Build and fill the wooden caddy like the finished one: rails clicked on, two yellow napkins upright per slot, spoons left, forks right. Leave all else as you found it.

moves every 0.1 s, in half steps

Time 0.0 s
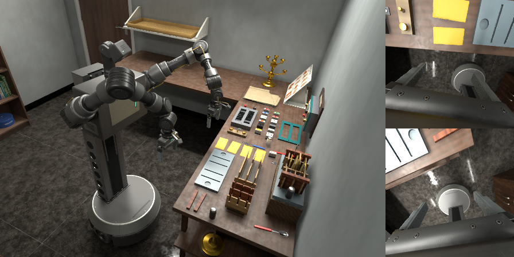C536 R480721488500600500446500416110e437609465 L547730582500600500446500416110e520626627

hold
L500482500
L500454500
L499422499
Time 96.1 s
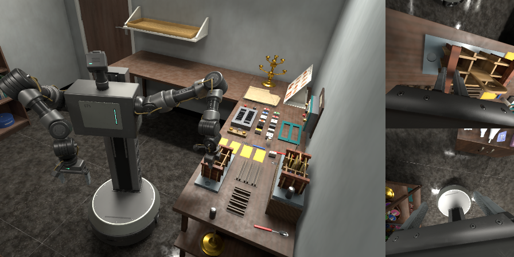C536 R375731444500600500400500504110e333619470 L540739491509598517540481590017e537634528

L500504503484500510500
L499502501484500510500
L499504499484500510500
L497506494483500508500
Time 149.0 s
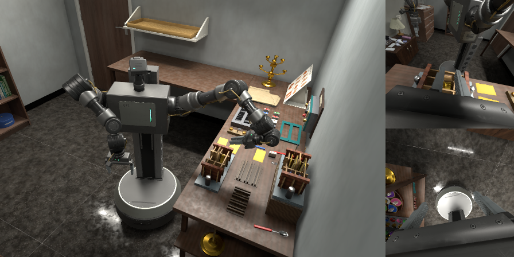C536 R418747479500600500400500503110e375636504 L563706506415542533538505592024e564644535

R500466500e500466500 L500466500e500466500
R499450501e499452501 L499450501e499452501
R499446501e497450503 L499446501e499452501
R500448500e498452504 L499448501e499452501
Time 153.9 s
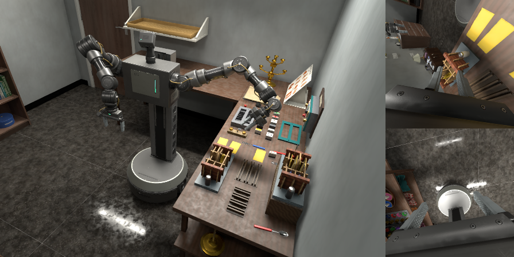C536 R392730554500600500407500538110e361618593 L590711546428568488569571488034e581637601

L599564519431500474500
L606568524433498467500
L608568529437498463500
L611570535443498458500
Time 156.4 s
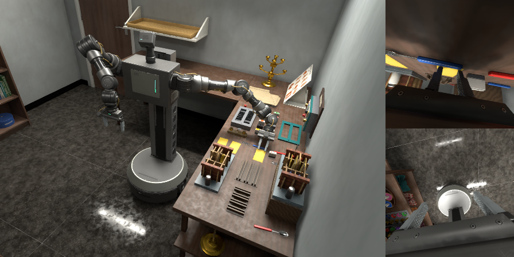C536 R392730555500600500407500538110e361618593 L631765560469567433590500457034e591685625

L500502500
L500504500
L500506500
L500506500
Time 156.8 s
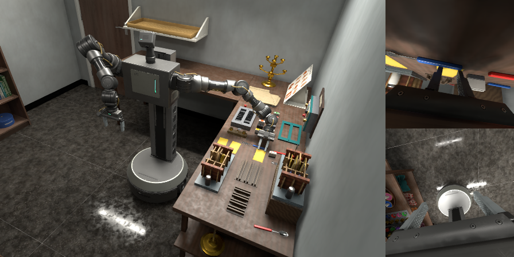C536 R392730555500600500407500538110e361618593 L631766560469567433590500457034e591685625

L500508500500500500490
L500508500500500500490
L500506500501500501496
L503506500501500501503
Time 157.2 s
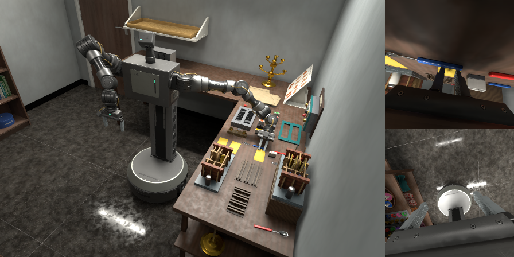C536 R392730555500600500407500538110e361618593 L631766560468567433590500457024e591686625

L503506500503500500495
L500508500501500499500
L500508500
L500506500
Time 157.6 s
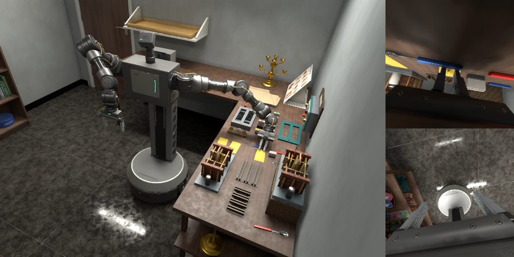C536 R392730555500600500407500538110e361618593 L631766560468567433590500457019e591686625

hold
hold
L501506501501500501492
hold
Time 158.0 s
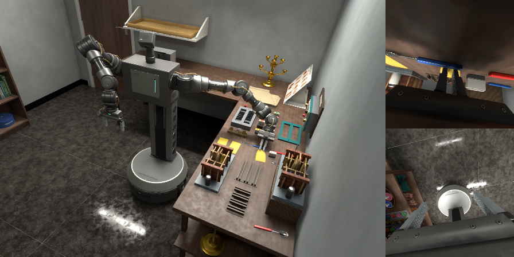C536 R392730555500600500407500538110e361618593 L631766560468567433590500457012e591686625

hold
L501506499501500499500
L501508499501500499494
L500508500501500499494
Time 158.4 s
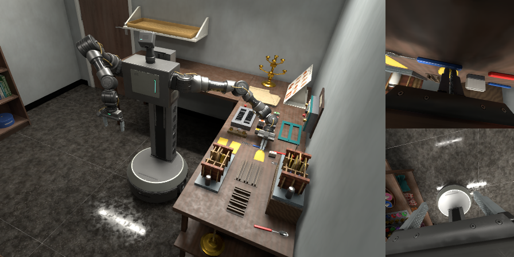C536 R392730555500600500407500538110e361618593 L631766560468567433590500457003e591686624

L500506500
hold
hold
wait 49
L500484500501498501500
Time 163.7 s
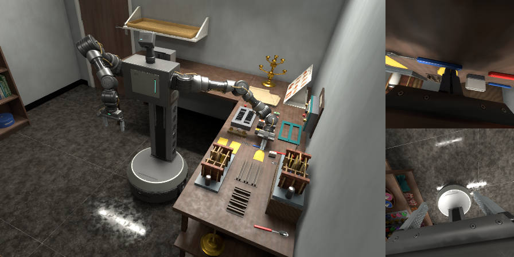C536 R392730555500600500407500538110e361618593 L631766560468567433590499457003e591686625

L499458499504496502500
L492430491508492500500e498414518
L479412484514486498500e494384520
L468398475520480495500e484360512
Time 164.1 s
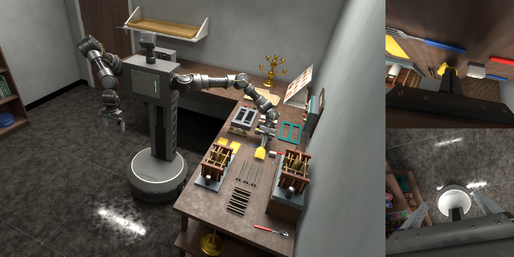C536 R393730554500600500407500538110e361618593 L630754558472571435593502462002e591670628

L462392472524476493500e473350498
L461390468526474495500e464356488
L461388468527474496500e454366481
L460384469528472495500e447374473
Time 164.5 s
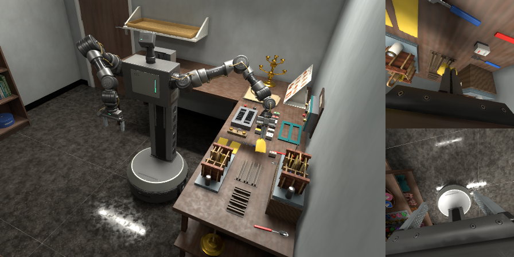C536 R392730554500600500407500538110e361618593 L623735553484581443597503478002e584641626

L457384469528472495500e440382466
L453388465530470496500
L447398462534468498500
L439428456540462501500
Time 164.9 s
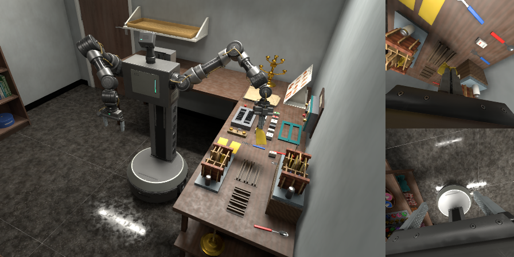C536 R392730555500600500407500538110e361618593 L613709545499593463600502502002e571618616

L428458450545456504500
L421484449548452510500
L418496449548450515500
L415502448546450519500
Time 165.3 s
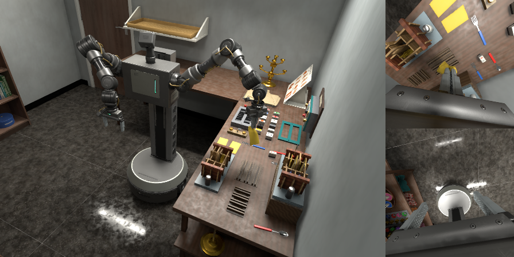C536 R392730554500600500407500538110e361618593 L597703535500600495594502535002e559611591

L414502447545450524500
L414500447540452528500
L409498446539452532500
L408498444536452538500
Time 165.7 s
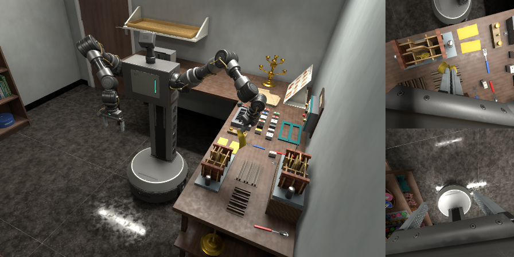C536 R392730554500600500407500538110e361618593 L580703524479595521575502566002e551619566

L407498443533452540500
L411496444530452540500
L421496449526456536500
L441504462518468527500
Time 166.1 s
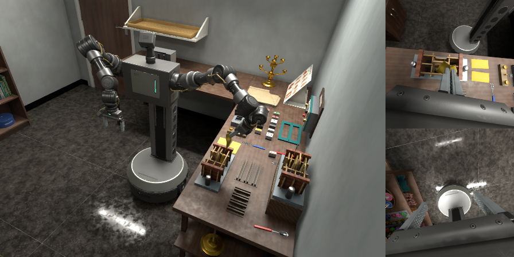C536 R392730554500600500407500538110e361618593 L562703512447580528549502587002e549632552

L464512477509480519500
L483512491
hold
hold
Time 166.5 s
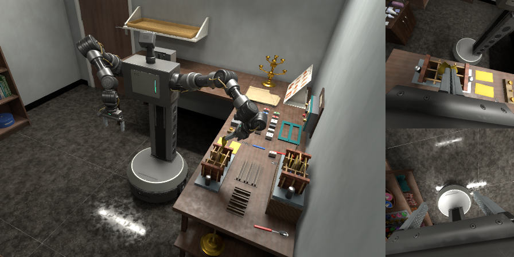C536 R392730554500600500407500538110e361618593 L557705509438574526541502591002e551637550

L500498500500500500500
hold
hold
hold
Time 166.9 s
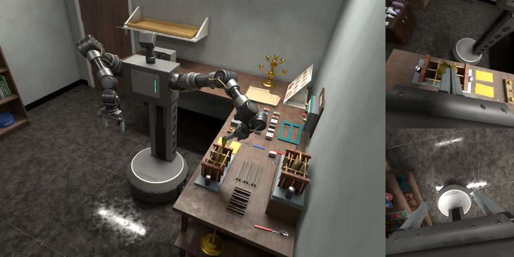C536 R392730554500600500407500538110e361618593 L557705509438574526541501591002e551637550

hold
hold
L490508504496502496500
L483516508493506490500
L484524507493506490500
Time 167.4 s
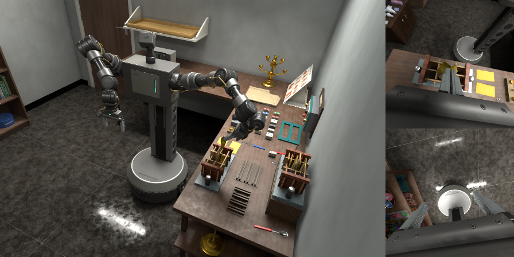C536 R392730554500600500407500538110e361618593 L555707510441576526542502591002e552636552

L491528505496502493500
L499532501497500494500
L500534500
L500536500499500496500
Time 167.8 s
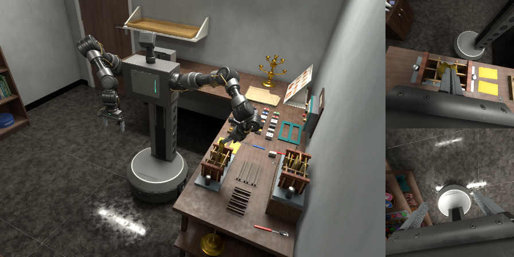C536 R392730554500600500407500538110e361618593 L554713510445580525544502590002e555637553

L499538501
L499540501
L500544500
L500546500
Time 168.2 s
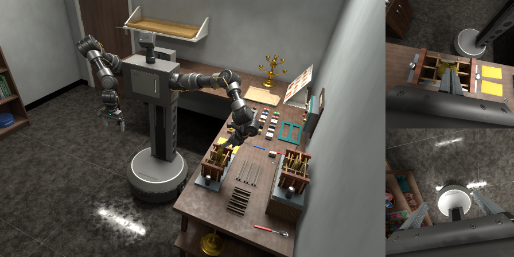C536 R392730555500600500407500538110e361618593 L554721511446580525544502590002e558641553

L500546500
L500542500
L500540500
L500532500499500501500
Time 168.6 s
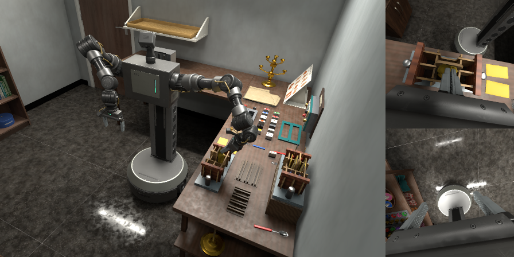C536 R392730554500600500407500538110e361618593 L554730510446580525544502590002e560647553

L499526501
L500514500
L500506500
hold
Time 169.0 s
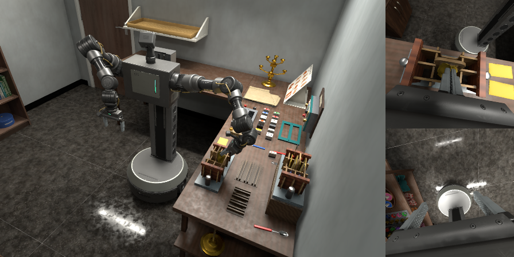C536 R392730554500600500407500538110e361618593 L554734510445580524544503590002e561649553

hold
hold
L499500501500500500522
hold
hold
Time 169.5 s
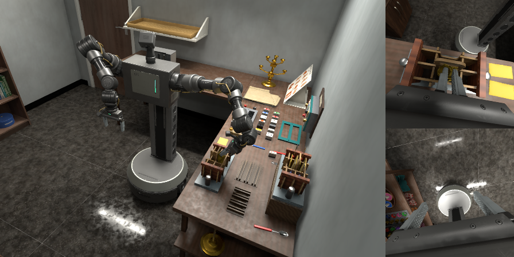C536 R392730554500600500407500538110e361618593 L554734511445580524544503590018e561649553

hold
hold
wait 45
L504488499
L511470495
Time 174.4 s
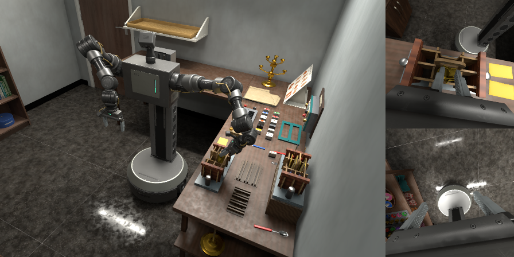C536 R392730554500600500407500538110e361618593 L554733510445580524544503590024e561649553

L517448492
L517430492
L516412493
L509398497
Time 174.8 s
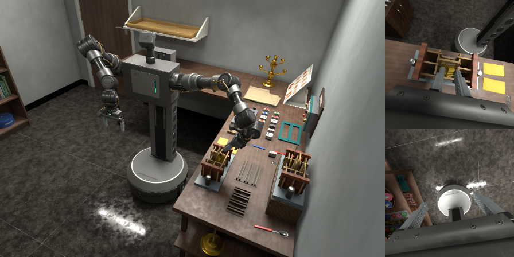C536 R392730554500600500407500538110e361618593 L558720509445580524544503590024e556642551

L501394499
L499400501
L499418501
L499444501
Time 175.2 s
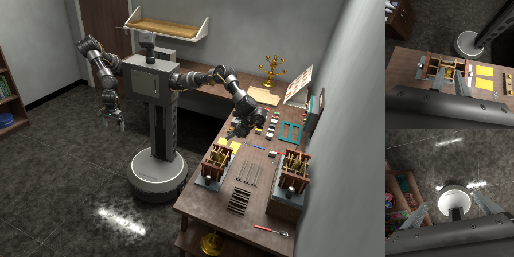C536 R392730555500600500407500538110e361618593 L558700509445580524544503590024e550632552

L500468500
hold
hold
hold
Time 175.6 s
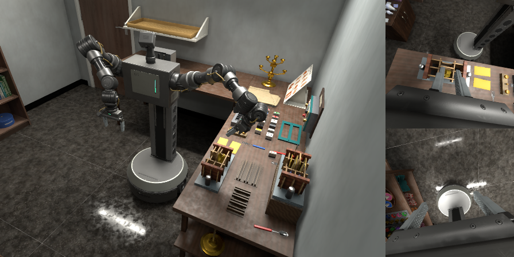C536 R392730554500600500407500538110e361618593 L558696509445580524544503590024e548630552

hold
hold
B500500497
B500500491
B500500482
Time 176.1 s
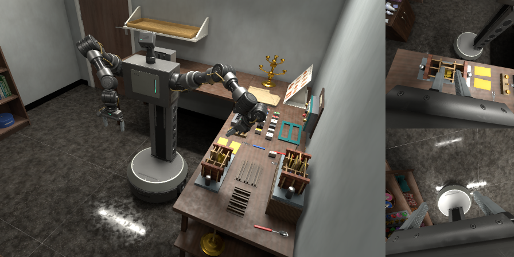C536 R392730555500600500408500538110e360618593 L557696508445580525544503590024e547630551

B500500475
L496498498 B500500468
B500500462
R499500501 L497498500 B500500454
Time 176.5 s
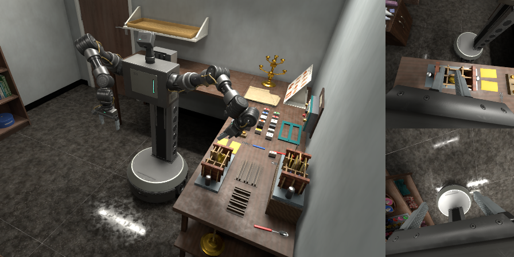C536 R383730560500600500411500546110e355618601 L544696498448580529552503585024e538630543

B500500448
B500500442
R496500501 L497498500 B500500438
B500500433
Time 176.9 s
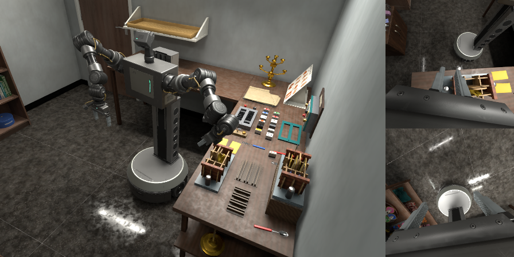C536 R370730569500600500418500558110e347618615 L521696486452580536563503578024e519630529

B500500427
L499500501 B500500424
B500500420
R500500503 B500500416
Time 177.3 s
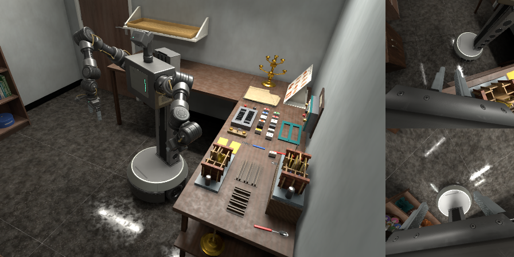C536 R351730588500600500434500575110e341618637 L479696472462580546580503561024e489630516

L499498501 B500500414
L499498501 B500500413
B500500411
B500500410
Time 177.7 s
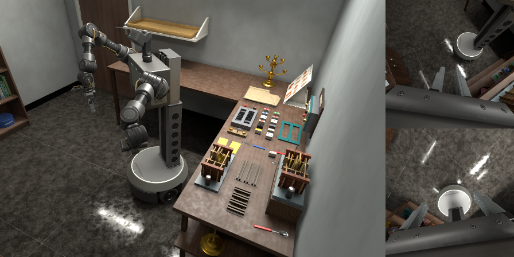C536 R337730613500600500455500589110e339618663 L432696469475580554592503539024e454630509

B500500409
B500500409
B500500410
B500500412
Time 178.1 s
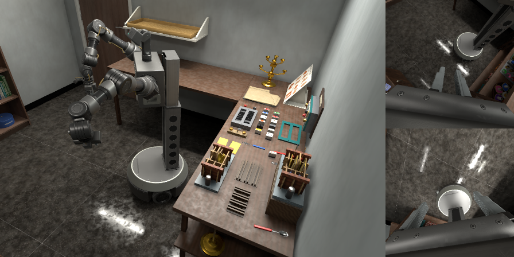C536 R330730642500600500479500598110e344618689 L385696478489580559599503515024e416630511

B500500414
B500500418
B500500420
B500500424
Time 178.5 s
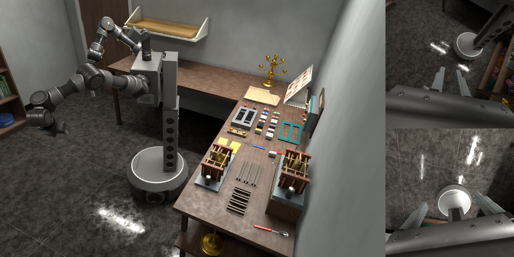C536 R329730666500600500500500600110e354618711 L349696494502580560600503494024e382630522

B500500428
B500500433
B500500439
B500500445
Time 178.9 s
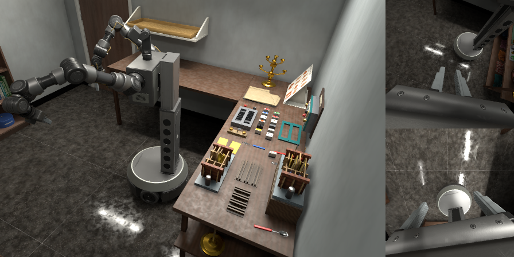C536 R333730688500600500520500598110e366618728 L318696517514580558596503474024e357630536

R500498497 L503500497 B500500451
B500500457
B500500463
B500500470
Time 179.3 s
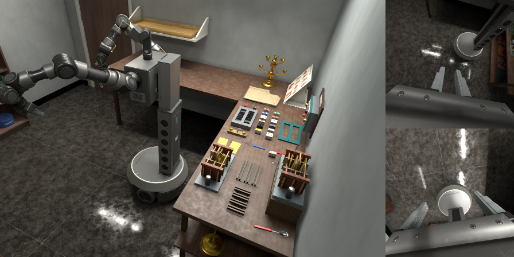C536 R339730704500600500534500594110e376618737 L299696536522580556592503460024e343630548

B500500478
L501500499 B500500485
R500500497 L504500496 B500500492
B504500497
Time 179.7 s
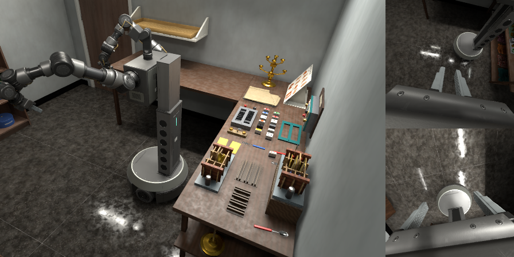C536 R341730709500600500538500592110e380618740 L294696543525580555589503455024e338630553

L501500499 B515500500
B530500501
B544500501
B554500501
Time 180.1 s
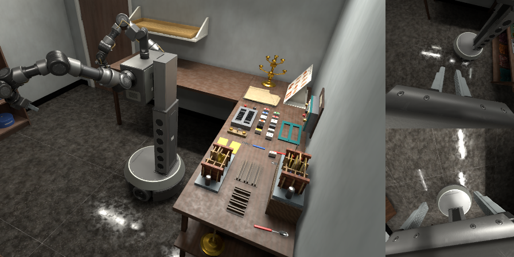C536 R332730712500600500538500592110e370618743 L285696547524580555590503456024e328630557

B561500500
B563500501
B561500501
B554500501
